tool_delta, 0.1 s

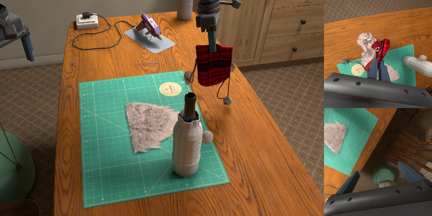R -377 488 691, 0 100 0, -55 0 -84, 110. L 173 604 971, 17 96 -21, -24 -17 -95, 5. Camera 861, 0 67 74, 100 0 0

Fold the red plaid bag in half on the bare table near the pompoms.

R500500500500500500500 L530504511493513486495
